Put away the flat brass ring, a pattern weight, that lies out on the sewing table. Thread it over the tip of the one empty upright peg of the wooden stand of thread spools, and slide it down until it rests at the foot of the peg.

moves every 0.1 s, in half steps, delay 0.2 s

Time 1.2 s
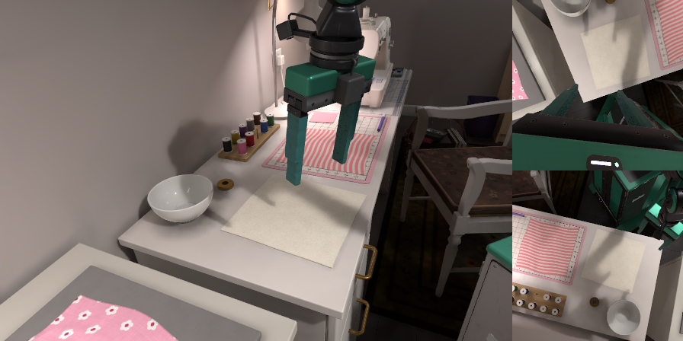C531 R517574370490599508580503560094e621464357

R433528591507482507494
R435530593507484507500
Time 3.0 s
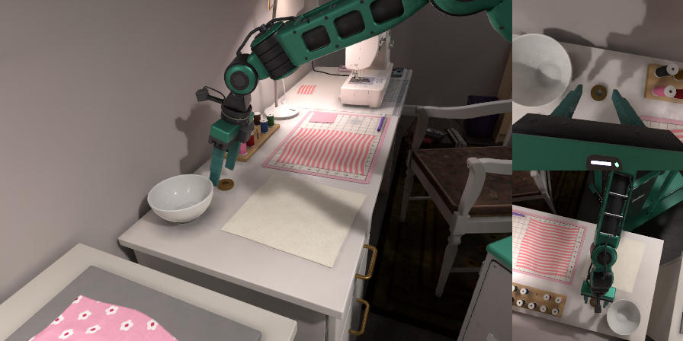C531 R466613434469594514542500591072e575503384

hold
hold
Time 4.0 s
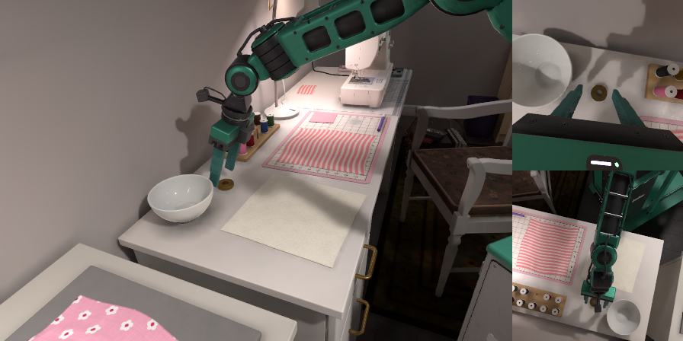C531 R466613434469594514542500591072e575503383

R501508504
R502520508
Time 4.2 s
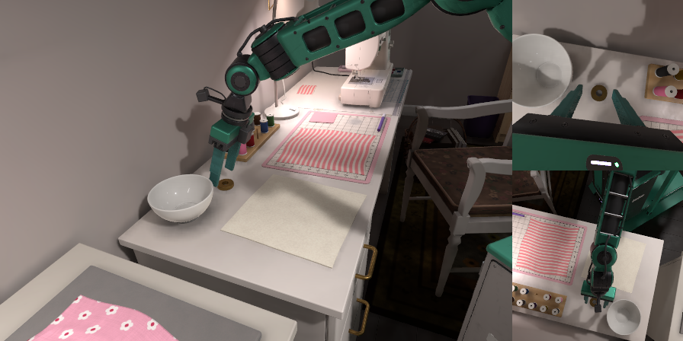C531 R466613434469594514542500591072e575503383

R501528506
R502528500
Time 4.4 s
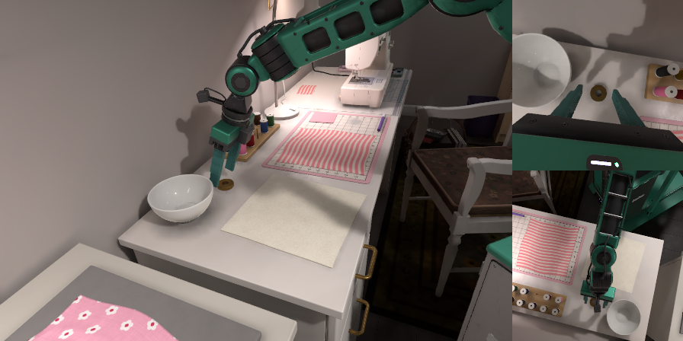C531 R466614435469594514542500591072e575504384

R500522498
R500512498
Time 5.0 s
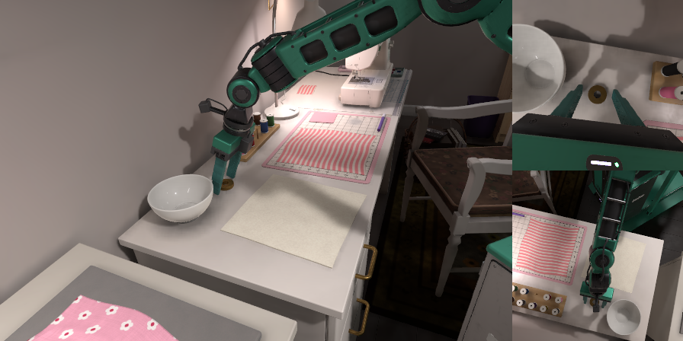C531 R466620436469594514542500591072e573507385

R502500498500500500460
hold
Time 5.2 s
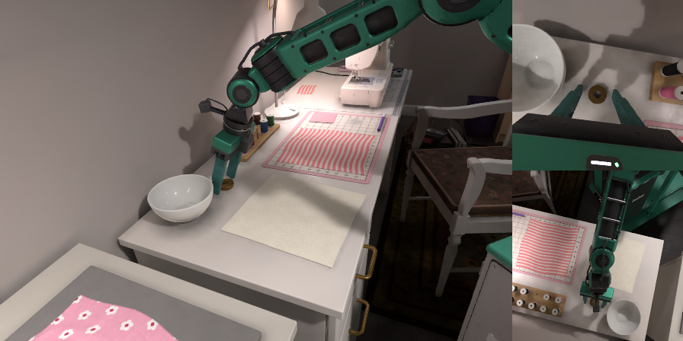C531 R466620436469594514542500591072e573507385

R502498498500500500460
R502498498500500500490
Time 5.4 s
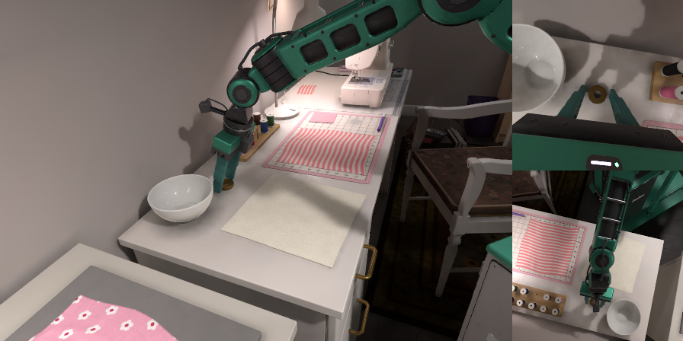C531 R466620436469594514542500591044e573507385

R502498498500500500490
R502498498500500500490
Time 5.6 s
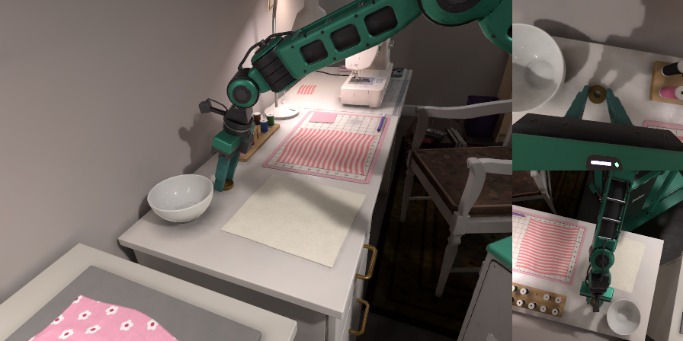C531 R466620436469594514542500591042e573507385

hold
hold
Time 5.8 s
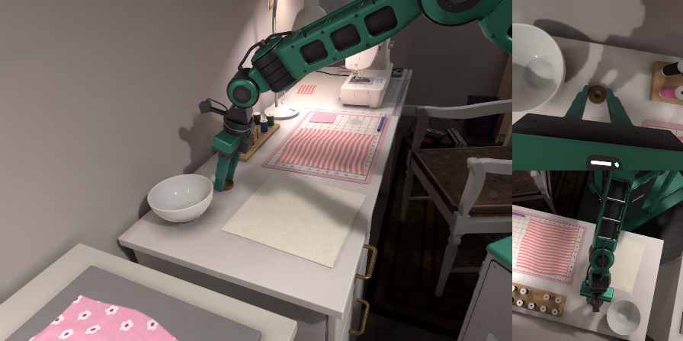C531 R466620436469594514542500591042e573507385

hold
hold
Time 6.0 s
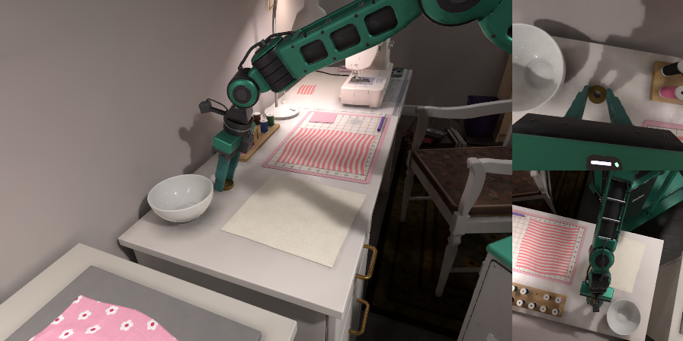C531 R466620436469594514542500591042e573507385

R502478502
R504456507e499508515
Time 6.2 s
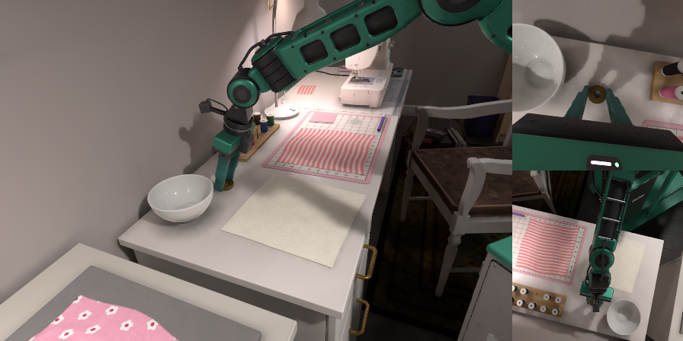C531 R466620436469594514542500591042e573507385

R508434521e506500521
R515430536e511498536
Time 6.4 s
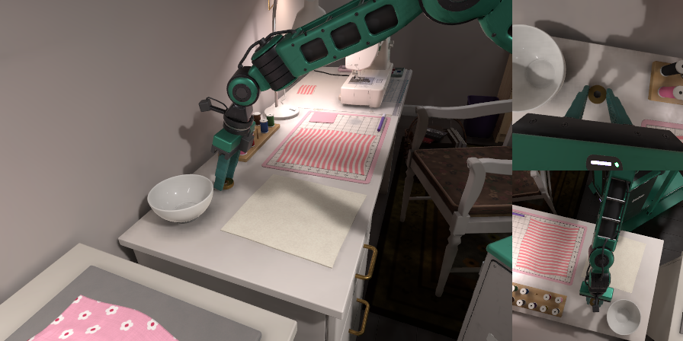C531 R466618436469594514542500591042e574506385

R525430562e517500556
R531436582
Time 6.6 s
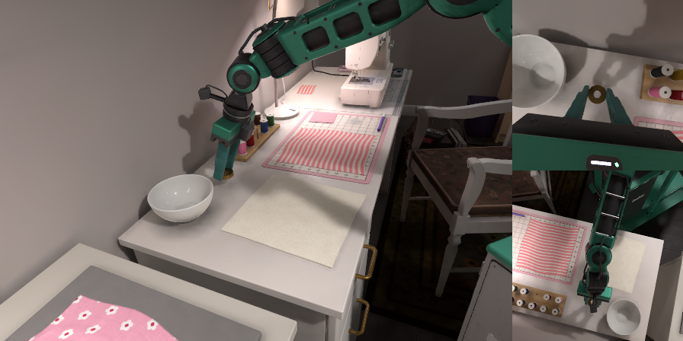C531 R467611439469594514542500591042e575504385

R535452593
R538462598
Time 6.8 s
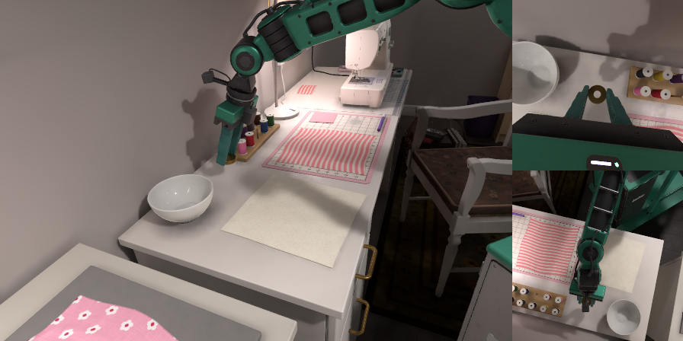C531 R470604446469594514542500591042e578502388

R539472600
R539480604
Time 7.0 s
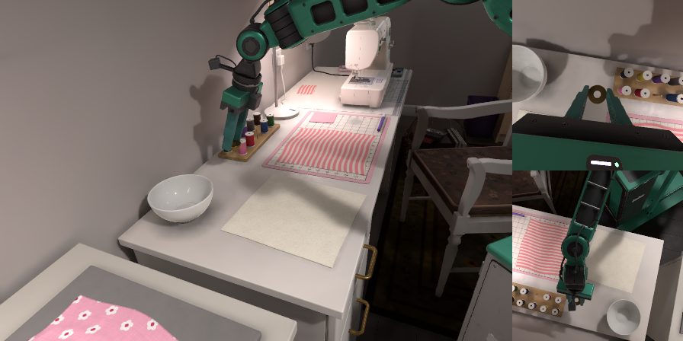C531 R474600456469594514542500591042e580501393

R539490602
R541496604
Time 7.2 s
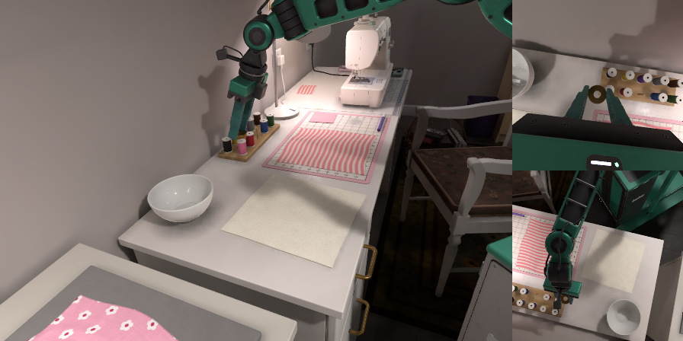C531 R477597467469594514542501591042e582501400

R538504598
R534510589
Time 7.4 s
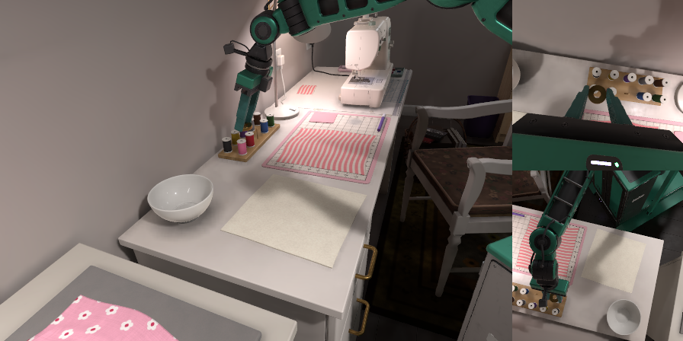C531 R481596478469594514542501591042e584503406

R528518568
R520518549
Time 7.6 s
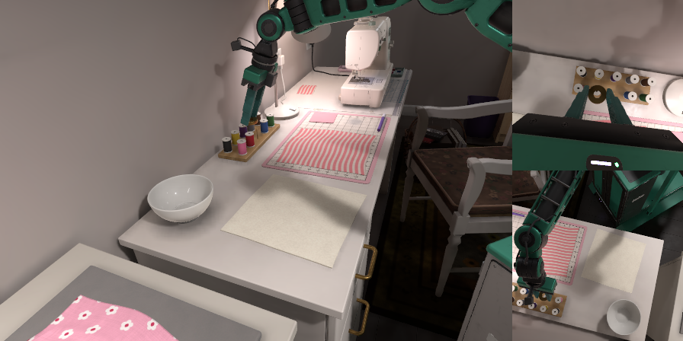C531 R485597489469594514542501591042e586507414

R511516524
R509514513
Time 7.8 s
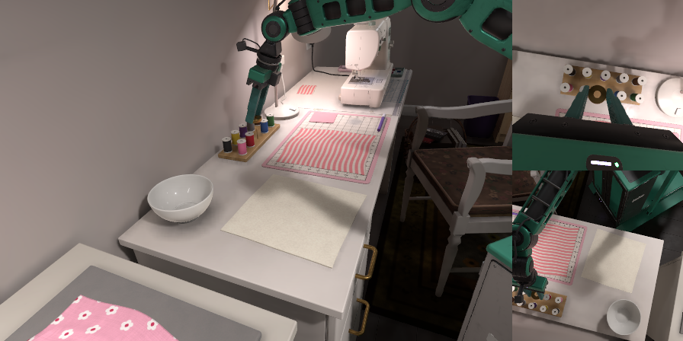C531 R488599496469594513542501591042e587510419

R502504500502500500500
R502500498
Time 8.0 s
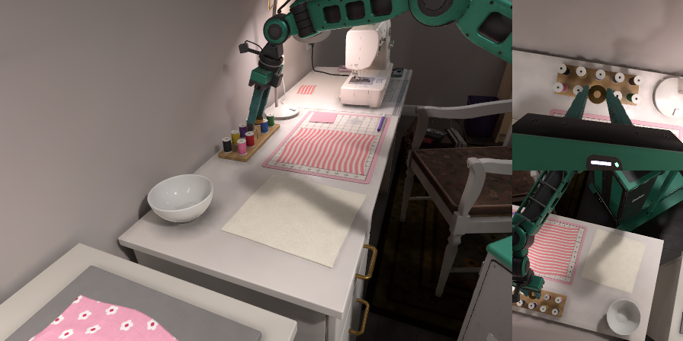C531 R488601498469594514542501591042e588513422

hold
hold
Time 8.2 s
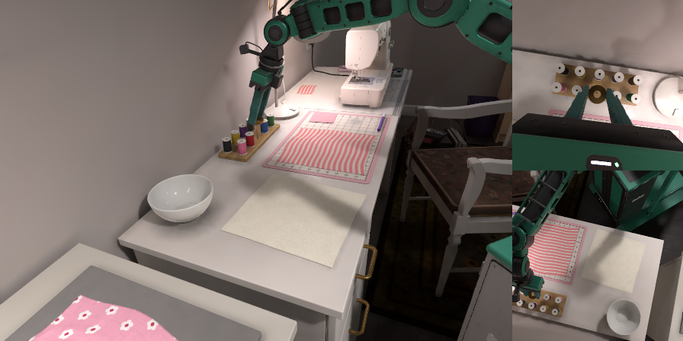C531 R488602499469594514542500591042e587513422

hold
hold
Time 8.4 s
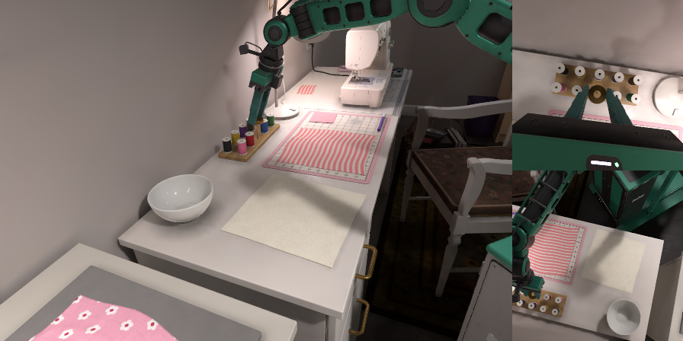C531 R488602499469594514542500591042e587513422

R503504495
R503510495
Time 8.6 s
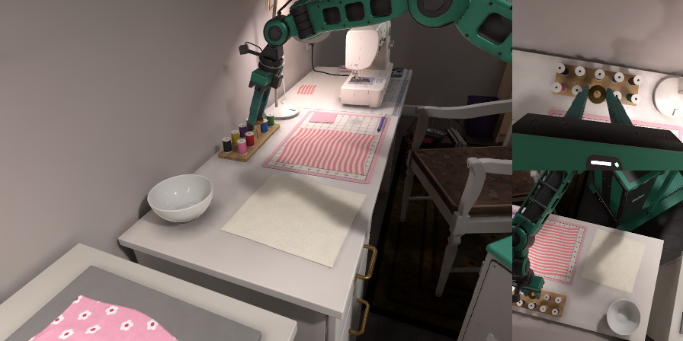C531 R488602499469594514542500591042e587513422

R503518495
R501522496
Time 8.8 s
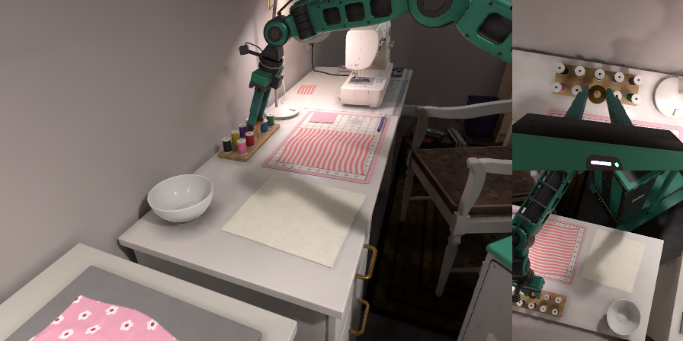C531 R489603499469594514542500591042e587513422

R501528496
R501530496
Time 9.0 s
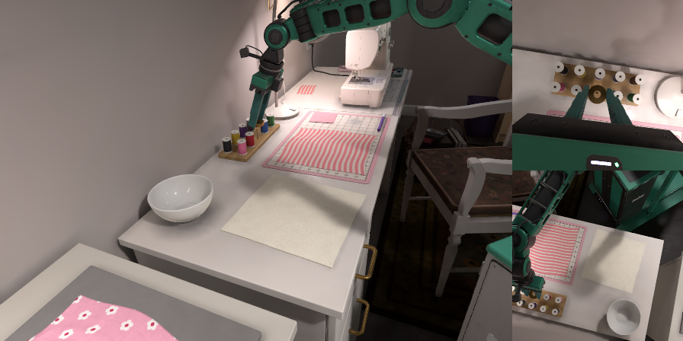C531 R489605499469594514542500591042e587513422

R504532497
R504532497
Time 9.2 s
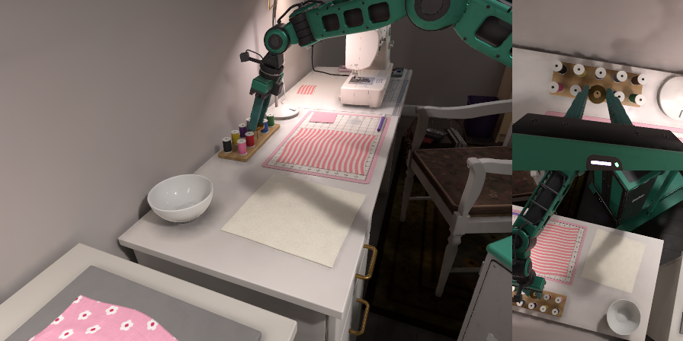C531 R488608499469594514542500591042e586514422

R502526498
R501520496
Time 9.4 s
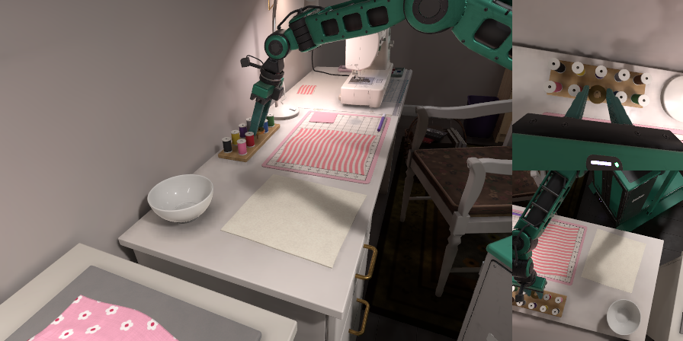C531 R489612499469594514542500591042e586515422

R501512496
R501510496
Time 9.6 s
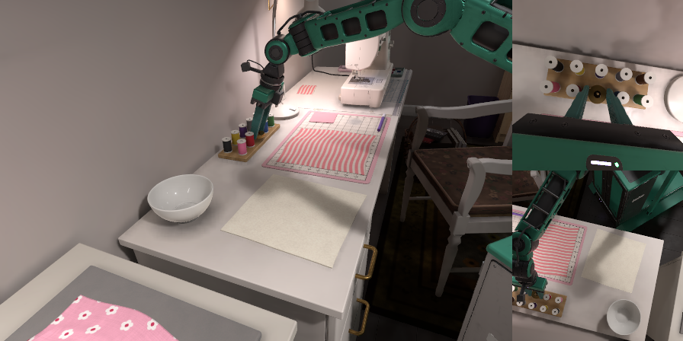C531 R489615499469594514542500591042e585517422

R502506498
R504504497
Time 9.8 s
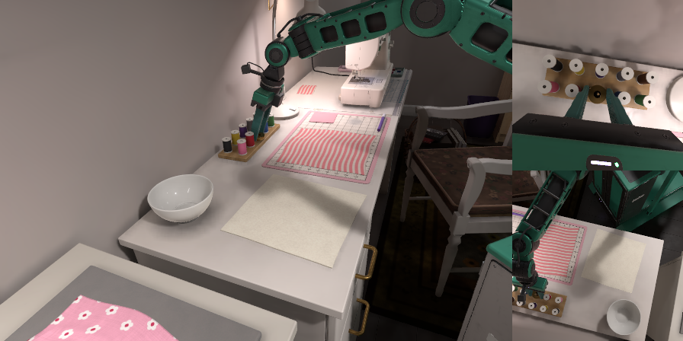C531 R488616499469594514542500591042e585517422

hold
hold
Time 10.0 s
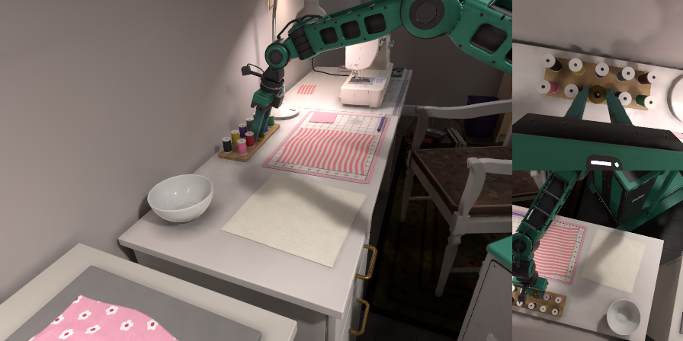C531 R488617499469594514542500591042e584518422

hold
R501500496500500500510
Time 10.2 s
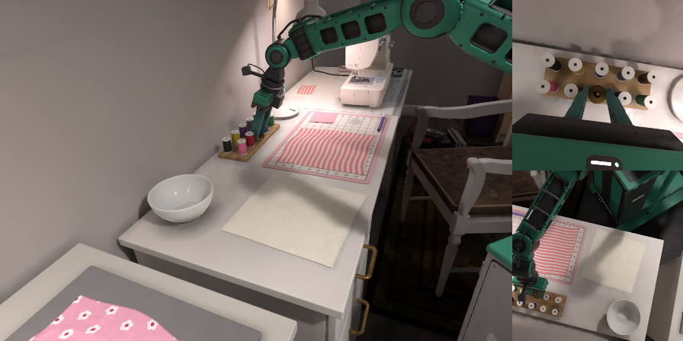C531 R489617499469594514542500591042e584518422

R501500496500500500509
hold
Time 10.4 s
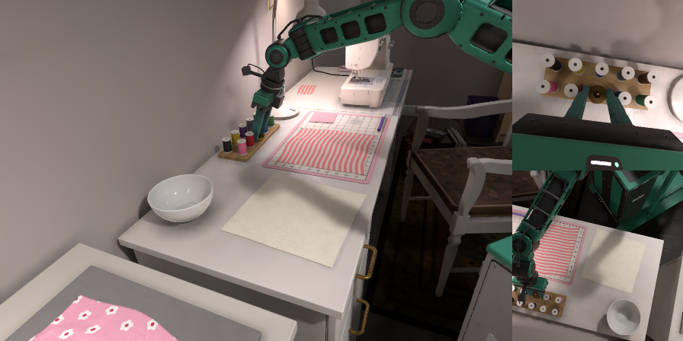C531 R489617499469594514542500591042e584518422

hold
hold
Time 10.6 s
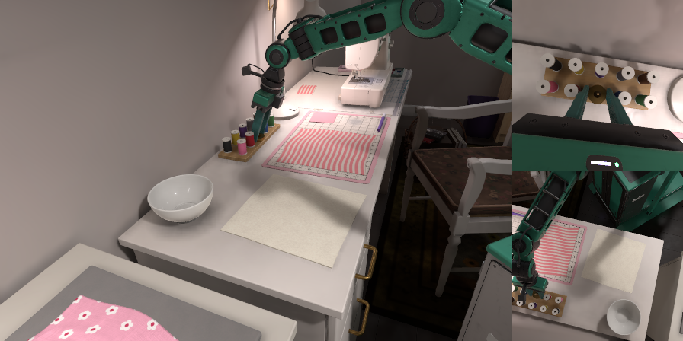C531 R489617499469594514542500591042e584518422

hold
R501492496
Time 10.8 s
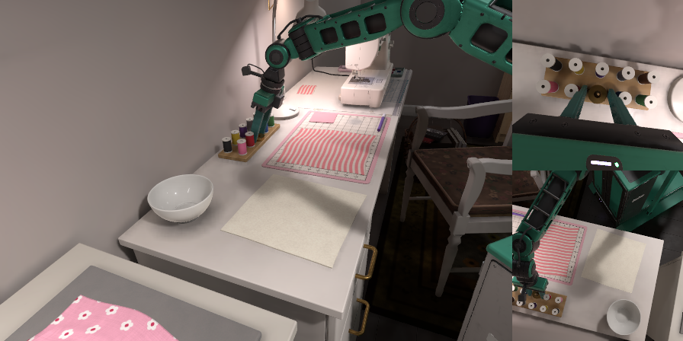C531 R489617499469594514542500591051e584518422

R501480496
R502460498
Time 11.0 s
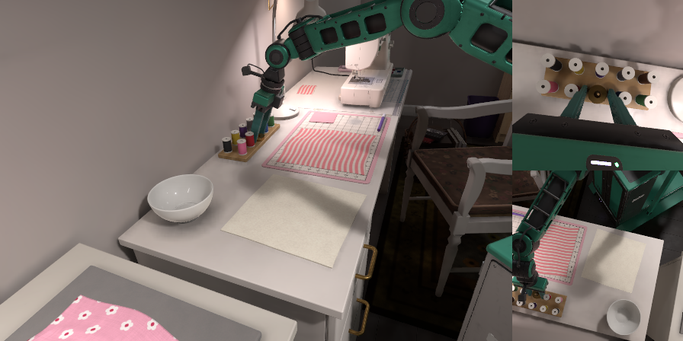C531 R489617499469594514542500591051e584518422

R502444498
R505428495
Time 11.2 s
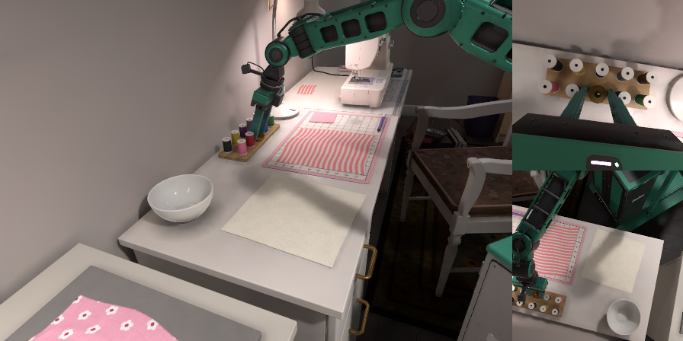C531 R489615499469594514542500591051e585517422

R513412491
R527408484500500500540
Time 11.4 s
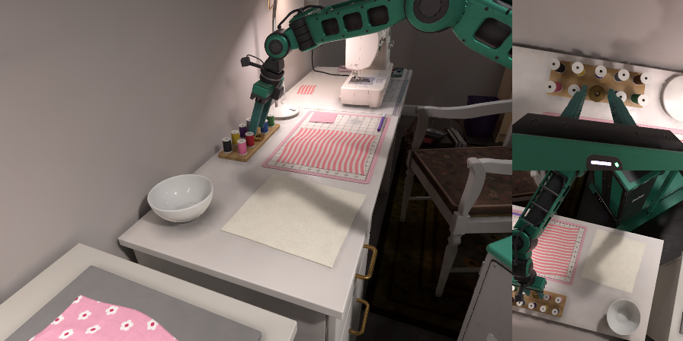C531 R489609499469594514542500591051e586515422

R544418475500500500540
R551438471500500500540
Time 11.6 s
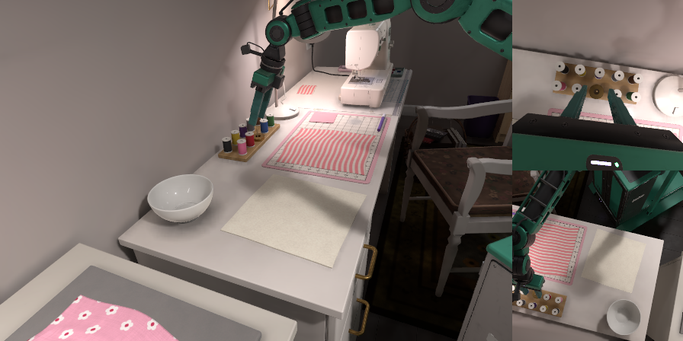C531 R490599498469594514542500591051e588511421

R551454471500500500540
R542472477500500498540
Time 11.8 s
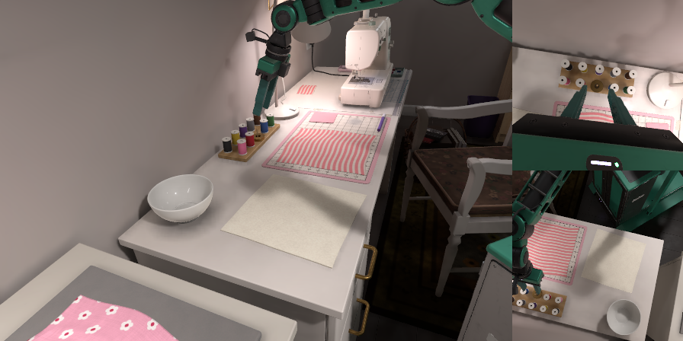C531 R495592496469594514542500591051e592504418

R529480484500500498540
R520490490500500498537
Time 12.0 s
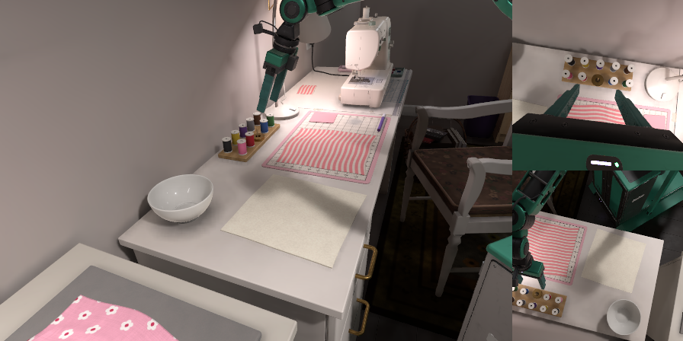C531 R500587493468594514542500591091e595496414

hold
hold
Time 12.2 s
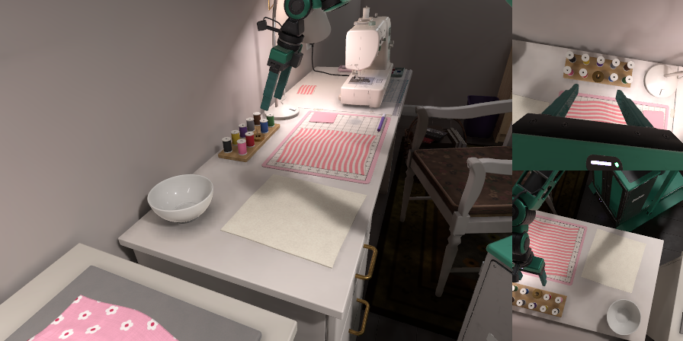C531 R503586492469594514542500591099e597493412

hold
hold
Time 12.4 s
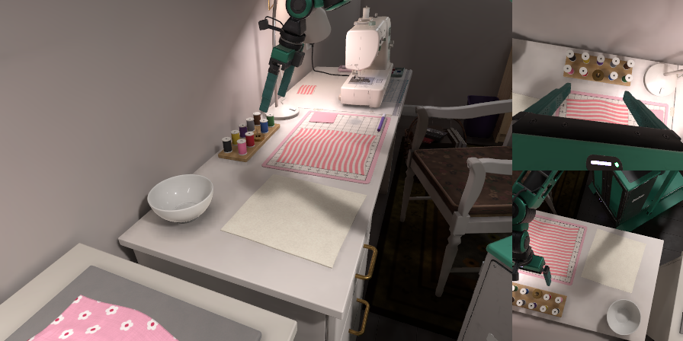C531 R503586492469594514542500591128e598492412

hold
hold
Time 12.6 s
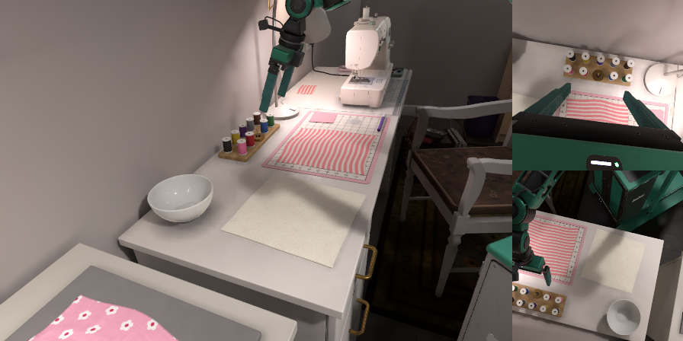C531 R503586492469594514542500591128e598492412

hold
R501496496
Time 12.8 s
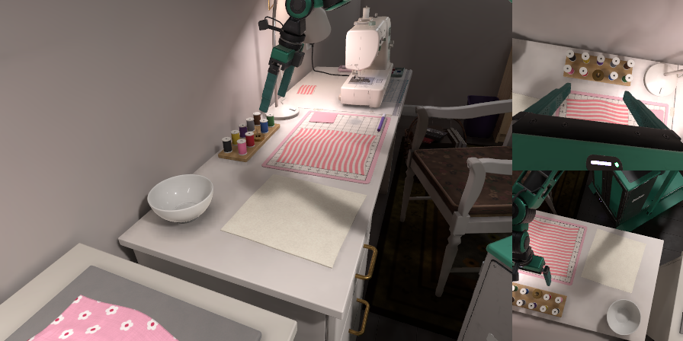C531 R503586492469594514542500591128e598492412

hold
hold
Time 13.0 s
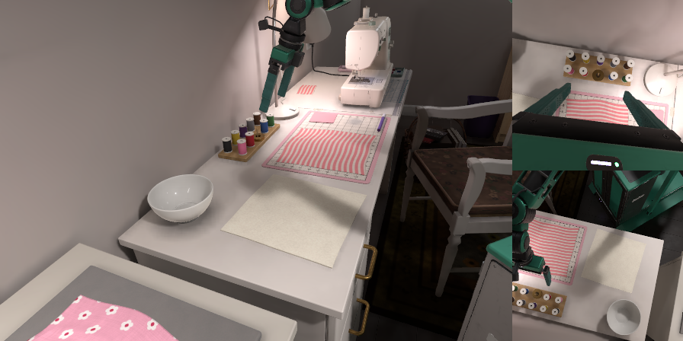C531 R503586492469594514542500591128e598492412

hold
hold
